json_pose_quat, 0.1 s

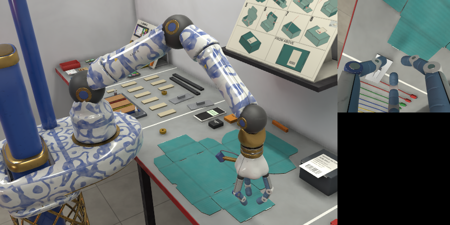R 356 -439 90, -1 -3 -100, 100 6 -1, 32, tips 0 -24 147, 21 12 147, -20 12 147. Base. Camera -193 -1063 808, 39 79 -47, 87 -48 -7
{"arm": {"position": [0.356, -0.439, 0.090], "rotation": [0.009, 0.687, 0.727, -0.015], "gripper": 0.032, "thumb": [0.000, -0.024, 0.147], "index": [0.021, 0.012, 0.147], "middle": [-0.020, 0.012, 0.147]}, "base": [0.000, 0.000, 0.000]}

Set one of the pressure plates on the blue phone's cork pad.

{"arm": {"position": [0.359, -0.490, 0.089], "rotation": [0.013, 0.684, 0.729, -0.019], "gripper": 0.031, "thumb": [0.000, -0.023, 0.147], "index": [0.021, 0.013, 0.146]}}
